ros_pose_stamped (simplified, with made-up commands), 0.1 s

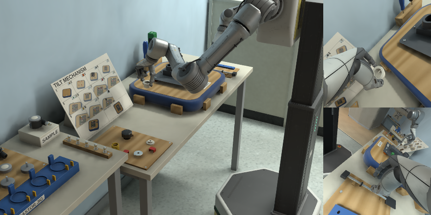R 465 -336 96, 0 1 -100, 0 100 1, 28, tips 15 29 134, 26 72 135, 6 73 135, -11 43 71. L 619 229 136, -10 3 -100, -97 21 10, 21, tips 14 -24 134, 17 -74 135, 7 -49 68, -11 -47 60. Base. Camera -458 1999 1116, 43 -77 -48, -87 -49 0
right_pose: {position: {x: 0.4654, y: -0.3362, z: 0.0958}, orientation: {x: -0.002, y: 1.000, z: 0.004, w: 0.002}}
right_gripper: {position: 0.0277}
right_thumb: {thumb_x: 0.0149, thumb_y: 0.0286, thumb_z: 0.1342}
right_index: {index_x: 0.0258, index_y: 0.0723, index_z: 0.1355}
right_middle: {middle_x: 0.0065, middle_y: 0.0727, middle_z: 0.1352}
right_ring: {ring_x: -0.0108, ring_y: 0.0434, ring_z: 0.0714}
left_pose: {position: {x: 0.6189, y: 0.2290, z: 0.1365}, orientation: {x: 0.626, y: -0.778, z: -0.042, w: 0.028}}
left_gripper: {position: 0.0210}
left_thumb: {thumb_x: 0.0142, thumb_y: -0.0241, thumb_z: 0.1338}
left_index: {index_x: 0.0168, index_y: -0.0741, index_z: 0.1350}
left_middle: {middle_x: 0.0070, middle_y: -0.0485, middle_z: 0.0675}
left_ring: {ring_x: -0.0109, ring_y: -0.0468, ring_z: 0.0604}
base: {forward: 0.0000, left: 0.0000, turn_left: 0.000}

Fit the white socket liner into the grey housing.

right_pose: {position: {x: 0.4654, y: -0.3365, z: 0.0957}, orientation: {x: -0.002, y: 1.000, z: 0.004, w: 0.002}}
right_gripper: {position: 0.0276}
right_thumb: {thumb_x: 0.0152, thumb_y: 0.0289, thumb_z: 0.1342}
right_middle: {middle_x: 0.0064, middle_y: 0.0723, middle_z: 0.1352}
right_ring: {ring_x: -0.0108, ring_y: 0.0434, ring_z: 0.0718}
left_pose: {position: {x: 0.6199, y: 0.1745, z: 0.1486}, orientation: {x: 0.584, y: -0.810, z: -0.046, w: 0.038}}
left_gripper: {position: 0.0058}
left_thumb: {thumb_x: 0.0142, thumb_y: -0.0381, thumb_z: 0.1308}
left_index: {index_x: 0.0185, index_y: -0.0614, index_z: 0.1315}
left_middle: {middle_x: 0.0070, middle_y: -0.0486, middle_z: 0.0675}
left_ring: {ring_x: -0.0109, ring_y: -0.0469, ring_z: 0.0604}
base: {forward: 0.0001, left: 0.0001, turn_left: 0.000}
